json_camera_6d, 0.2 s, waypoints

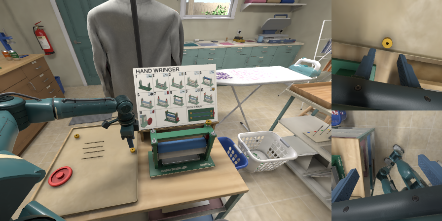R 391 124 204, 0 80 59, 42 54 -73, 110. L -162 146 630, 0 81 59, -12 -58 80, 41. Base. Head 21 36. Camera 577, 0 -80 -59
{"right": {"position": [0.391, 0.124, 0.204], "rotation": [0.908, -0.249, 0.337, 0.419, 0.539, -0.730], "gripper": 0.110}, "left": {"position": [-0.162, 0.146, 0.630], "rotation": [-0.993, 0.075, -0.097, -0.122, -0.582, 0.804], "gripper": 0.041}, "base": [0.000, 0.000, 0.000], "head": [0.373, 0.637]}

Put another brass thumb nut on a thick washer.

{"right": {"position": [0.392, 0.125, 0.204], "rotation": [0.908, -0.251, 0.336, 0.419, 0.541, -0.729], "gripper": 0.110}, "left": {"position": [-0.166, 0.155, 0.637], "rotation": [-0.988, 0.093, -0.123, -0.154, -0.581, 0.799], "gripper": 0.041}, "base": [0.000, 0.000, 0.000], "head": [0.373, 0.637]}
